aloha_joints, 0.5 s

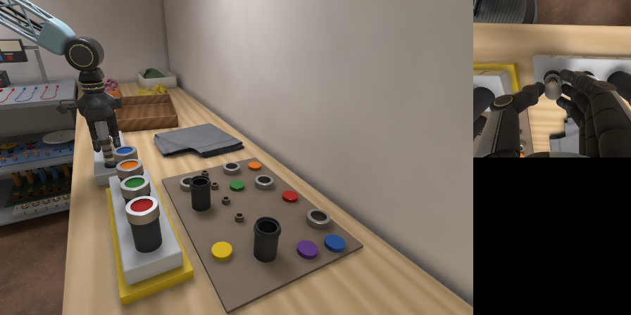R joints -43 61 -64 124 -104 -54 79, 588 -68 913, 1 0 -100, 85 52 1, 29, tips 0 -26 176, 30 22 177, 0 27 179, -30 20 177. Torso joints 584. Camera -123 -554 1279, 88 9 -46, 11 -99 2
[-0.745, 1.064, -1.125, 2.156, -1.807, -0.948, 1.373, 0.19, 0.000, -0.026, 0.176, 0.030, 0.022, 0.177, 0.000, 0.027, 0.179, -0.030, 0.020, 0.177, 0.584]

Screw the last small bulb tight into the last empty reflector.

[-0.759, 1.084, -1.147, 2.158, -1.794, -0.973, 1.670, 0.09, 0.000, -0.024, 0.176, 0.030, 0.023, 0.177, 0.000, 0.024, 0.178, -0.030, 0.021, 0.177, 0.584]
